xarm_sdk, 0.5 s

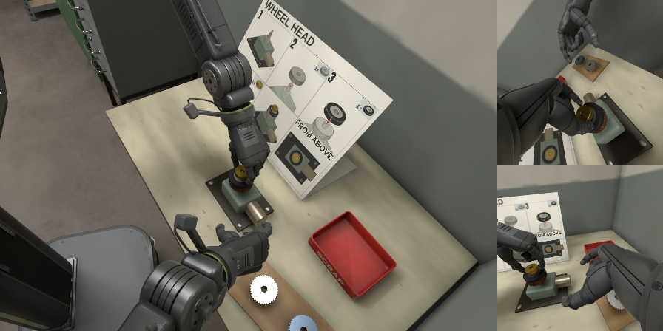R 466 -171 943, 11 70 -71, 99 -16 0, 45, tips 12 0 104, 13 79 105, 5 37 62, -8 34 55, -18 33 50. L 498 -42 916, 0 1 -100, -31 95 1, 21, tips 13 -16 104, 13 -62 105, 6 -37 62, -8 -33 54, -18 -33 48. Base. Camera 374 -377 1458, 21 53 -82, 96 -25 9
right.set_servo_cartesian([466.0, -170.9, 943.0, 179.9, -45.0, 81.0])
right.set_gripper_position(473)
right.move_thumb(12.3, 0.3, 104.4)
right.move_index(12.7, 78.6, 104.9)
right.move_middle(5.0, 36.8, 62.3)
right.move_ring(-8.4, 33.7, 55.3)
right.move_little(-18.0, 33.1, 50.0)
left.set_servo_cartesian([498.3, -42.0, 916.1, 179.6, 0.1, -161.9])
left.set_gripper_position(223)
left.move_thumb(12.7, -15.9, 104.5)
left.move_index(12.5, -62.3, 105.2)
left.move_middle(5.7, -36.9, 61.7)
left.move_ring(-8.4, -32.9, 54.4)
left.move_little(-18.2, -33.0, 48.1)
base.move(0.0, 0.0, 0.0)

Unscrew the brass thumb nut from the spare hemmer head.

right.set_servo_cartesian([466.2, -170.4, 943.0, 179.9, -45.0, 81.0])
right.set_gripper_position(471)
right.move_thumb(12.3, 0.4, 104.4)
right.move_index(12.7, 78.7, 104.9)
right.move_middle(5.0, 36.8, 61.6)
right.move_ring(-8.5, 33.7, 54.5)
right.move_little(-17.5, 33.2, 49.3)
left.set_servo_cartesian([498.9, -40.0, 916.1, 179.6, 0.0, -198.3])
left.set_gripper_position(199)
left.move_thumb(12.7, -18.0, 104.5)
left.move_index(12.5, -60.3, 105.2)
left.move_middle(5.7, -36.9, 61.9)
left.move_ring(-8.5, -33.0, 54.7)
left.move_little(-18.2, -33.0, 49.4)
base.move(0.0, -0.1, 0.0)
